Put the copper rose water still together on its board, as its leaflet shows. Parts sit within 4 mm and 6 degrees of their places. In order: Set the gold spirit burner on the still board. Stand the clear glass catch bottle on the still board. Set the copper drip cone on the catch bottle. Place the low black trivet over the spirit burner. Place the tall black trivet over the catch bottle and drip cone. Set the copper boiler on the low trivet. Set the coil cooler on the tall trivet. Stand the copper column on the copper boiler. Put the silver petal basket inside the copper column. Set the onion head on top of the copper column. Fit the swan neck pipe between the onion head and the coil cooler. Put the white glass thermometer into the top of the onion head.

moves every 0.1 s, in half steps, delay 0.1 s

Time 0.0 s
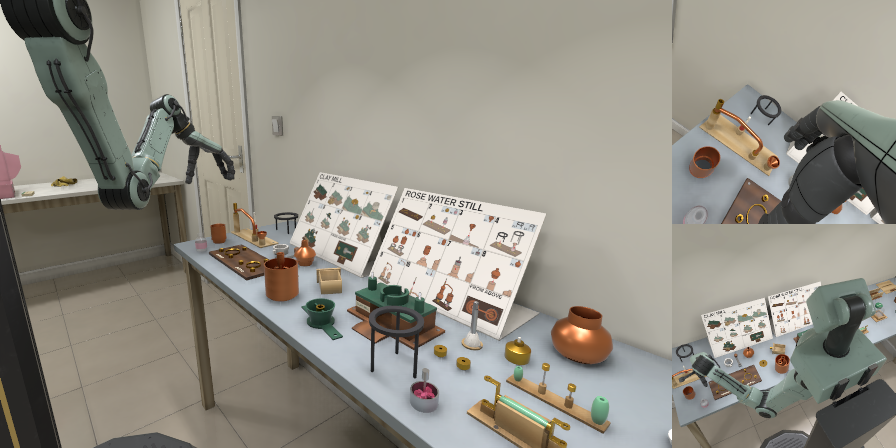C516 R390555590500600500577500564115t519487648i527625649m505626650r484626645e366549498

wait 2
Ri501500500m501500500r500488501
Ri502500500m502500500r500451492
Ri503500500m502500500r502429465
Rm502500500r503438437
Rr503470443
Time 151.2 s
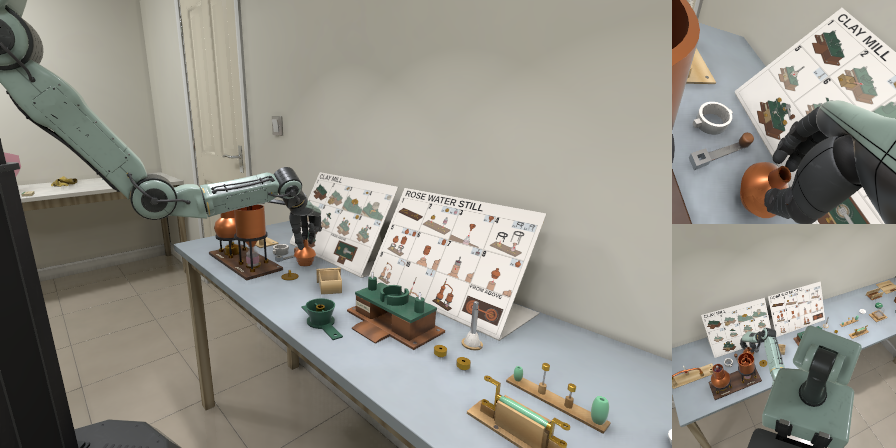C516 R475604557503600508534492594030t519532649i531580650m508581650r487548580e390550485

Rt500510500i500494500m500489500
Rt500504500i500494500m500495500
Rt500501499i500498499m500500499
Rt501507497i499495498m499497498r500500499
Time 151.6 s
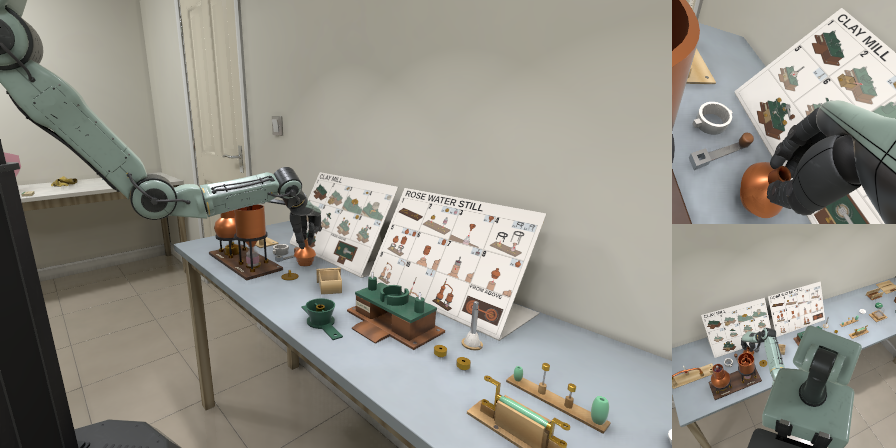C516 R475604557503600508534492594015t519539649i531572651m508573650r487548580e390550485

Rt501514495i498493497m499494497r500500496
Rt501513496i499494498
Rm500495498r500500496
R500492500t501511497r500500497
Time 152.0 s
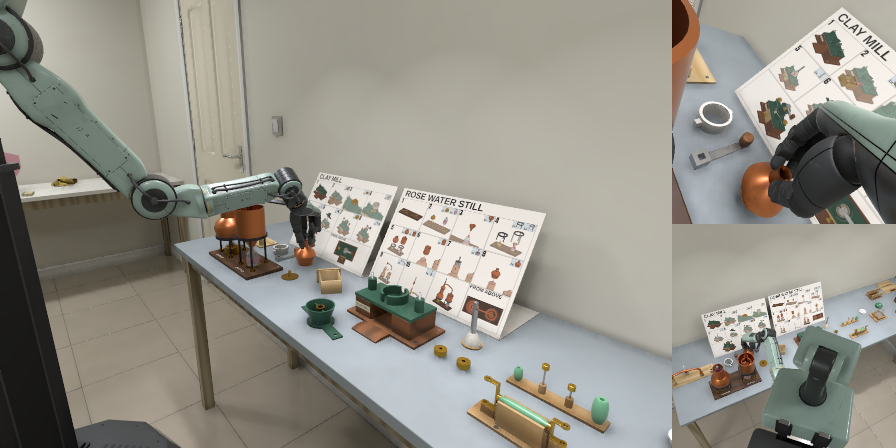C516 R475604557503600508534492594012t519540648i531571650m508572649r487549576e390550485

R500482500r500500497
R500474500r500500497
R500472500r500501497
R500480498t501512497r500501497
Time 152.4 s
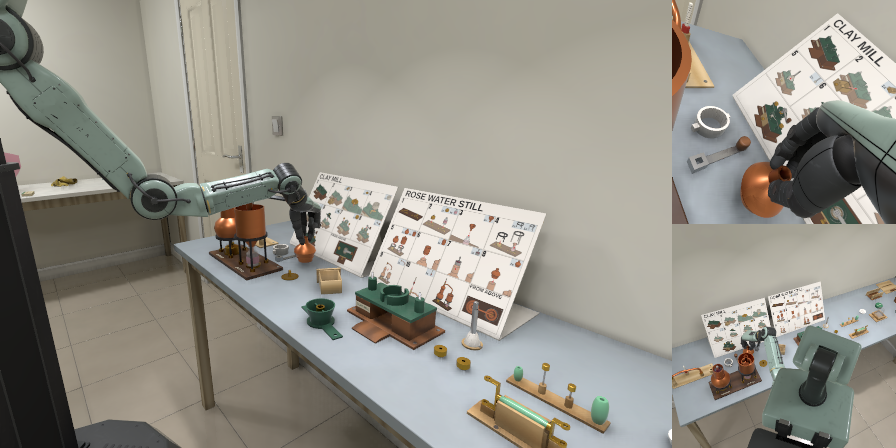C516 R475600557503600508534492594012t519540648i531571650m508572649r487549572e390550485

Rt501514496i498493498m500494498r500501497
Rt502515495i498492498m500493497r500501497
Rt502516495r500501498
R500498502r500502499
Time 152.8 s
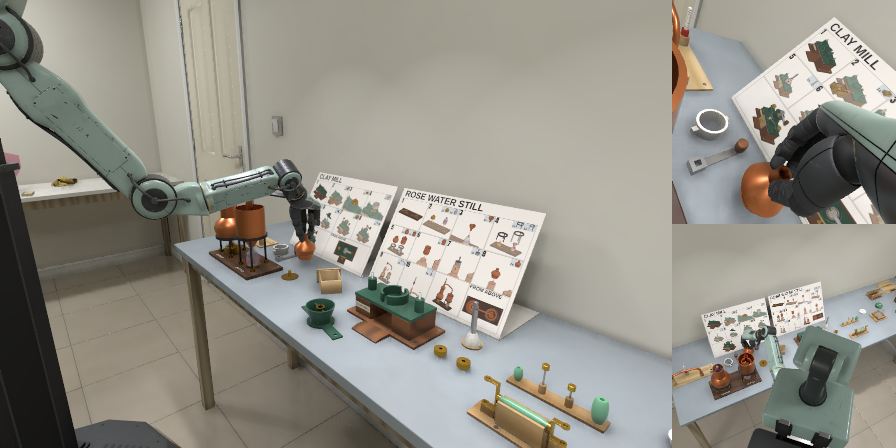C516 R475598557503600508534492594011t519541648i531571650m508572650r487550568e390550485

R495488503
R487472507
R478452513
R472434521
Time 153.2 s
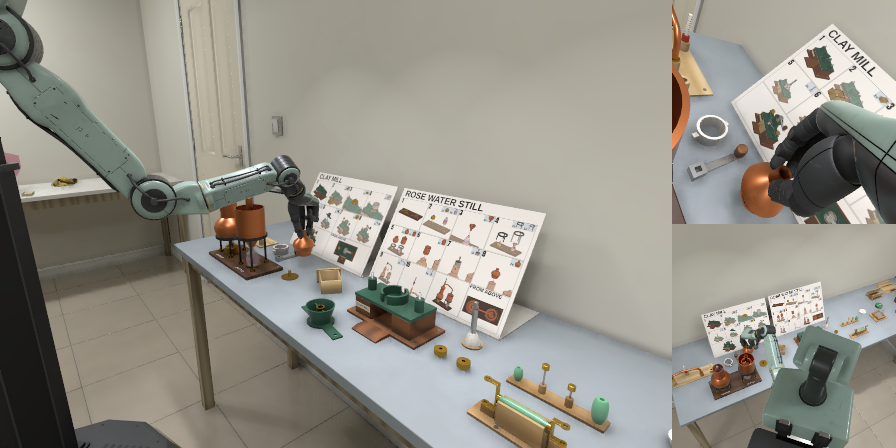C516 R472592559503600508534492594011t519541648i531571650m508572650r487552568e389551486

R465420525500502500500
R461412528500506500500
R459408528500508500500
R459406528500508502500
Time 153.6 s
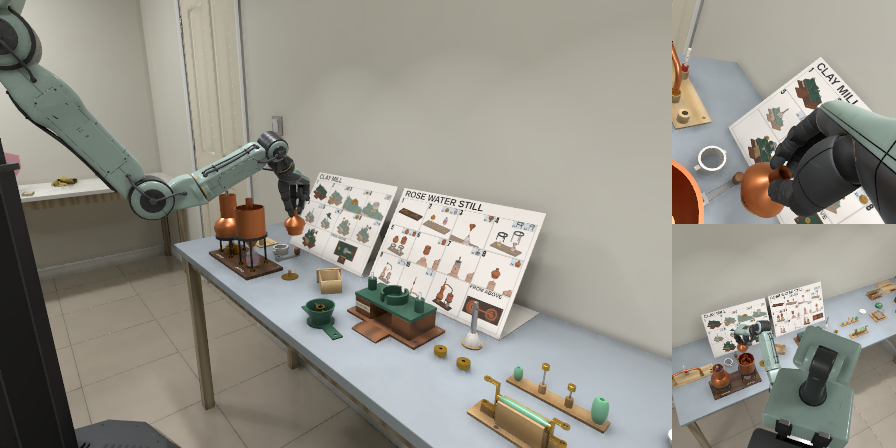C516 R464574565504600508538491592011t519541648i531571650m508572650r487552568e386551489

R459408526500510502500
R457408527500510500500
R453410527498508500500
R451412526499508502500
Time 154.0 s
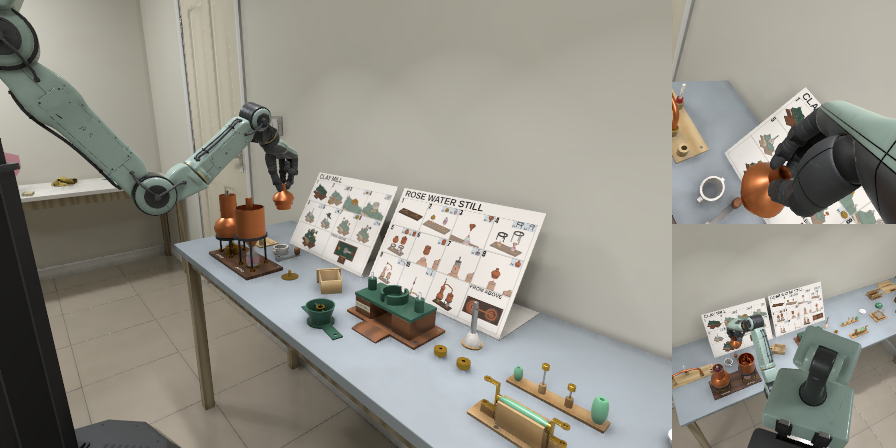C516 R456556570505600508544491589011t519541648i531571650m508572650r487552568e386550493

R444418523500510502500
R435430519500510500500
R420450517498510500500
R407472516499508502500
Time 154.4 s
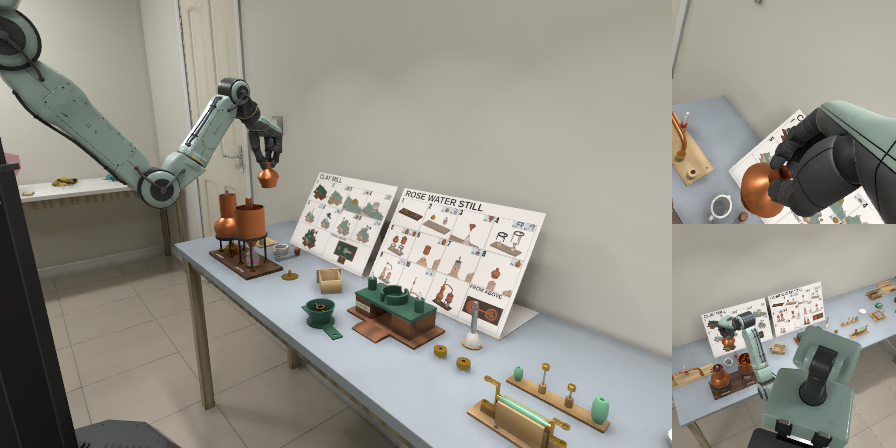C516 R442540574506600508550490586011t519541648i531571650m508572650r487552568e385547501

R398492512499508502500
R397504510498508500500
R403514506498506500500
R413520506
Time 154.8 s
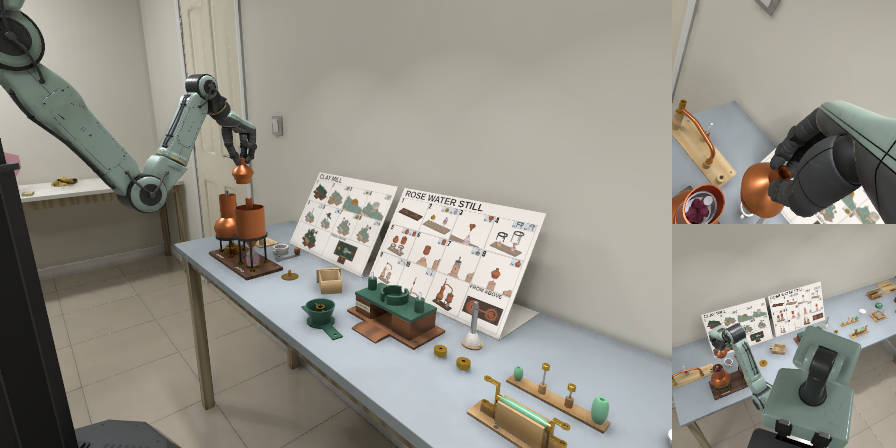C516 R420538577506600507556491582011t519541648i531571650m508572650r487552568e374551504

R435526505500502502500
R462528503
R484526500
R496522501
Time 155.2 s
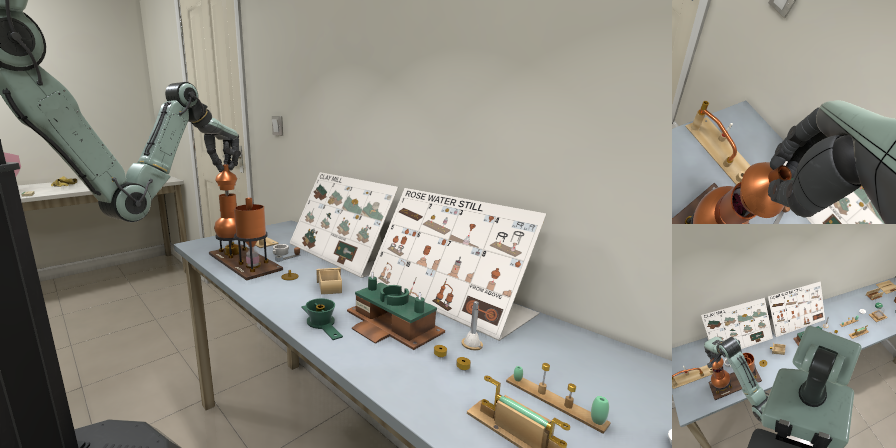C516 R408545577506600507557491581011t519541648i531571650m508572650r487552568e363557500

R500514500
Rt501515495m499492496r500500499
hold
hold
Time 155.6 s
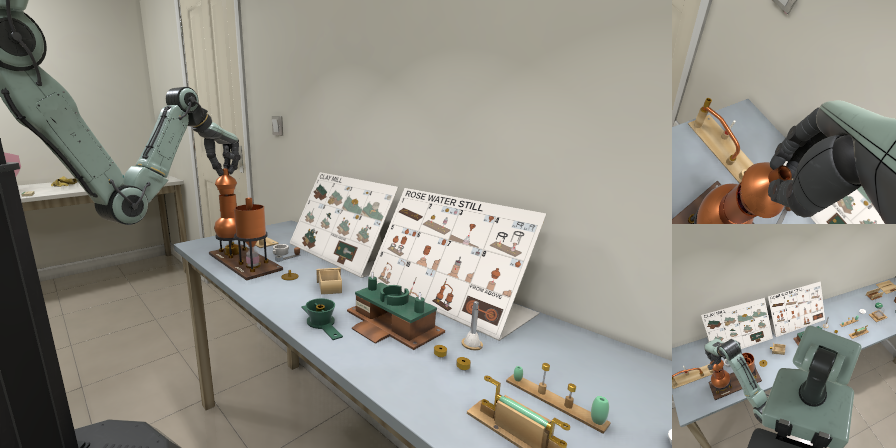C516 R408547577505600507557491582011t519541648i531571650m508572649r487552567e362558499

R500500500
R502504500504500499500
R501508498
R500508498502500500500
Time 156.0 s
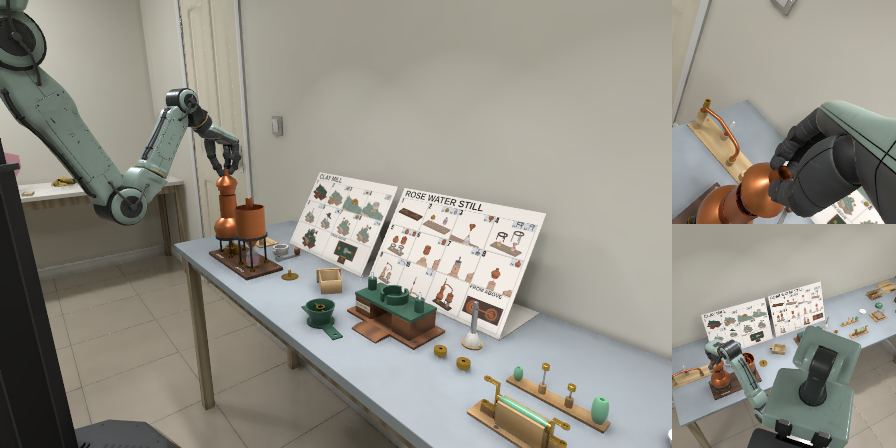C516 R408548577505599508557490581011t519541648i531571650m507572649r487552567e362558498

R500508500
R500510500
R500510500
R500508500i498491496m500493497
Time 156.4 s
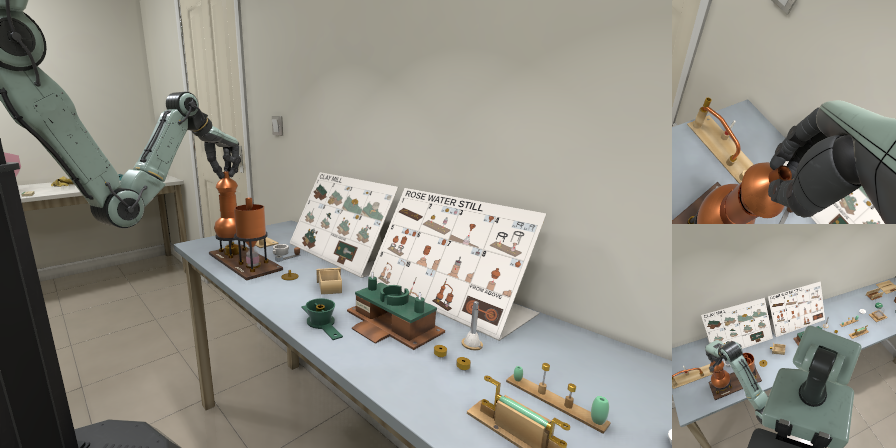C516 R408550577505599509557490581011t519541648i531571650m507572649r487552567e361559496

R500508498
R500508498
R500506500
R500504500
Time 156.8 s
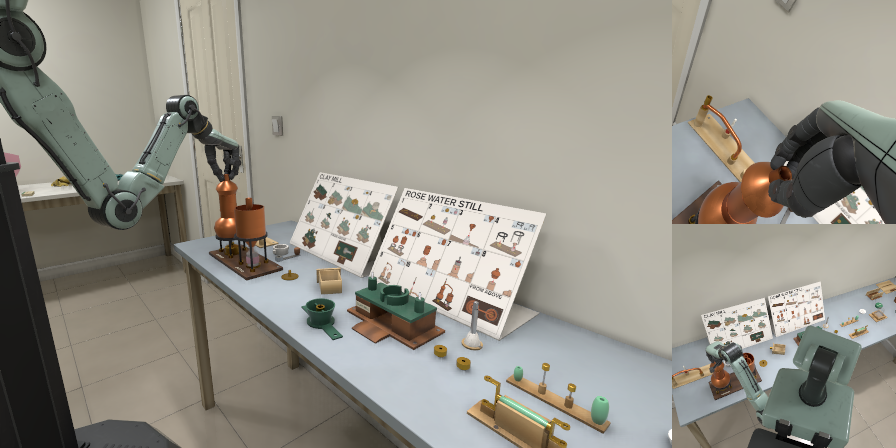C516 R408552577506599509557489581011t519541648i531571649m508572649r487552567e360560495

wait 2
Rt501511497i499493498m500495498
Rt500504499i500498499m500498499
Rt500499500i500501500m500501500
hold
Rt500499500i499501500m500501500
Rt500499500m500501500
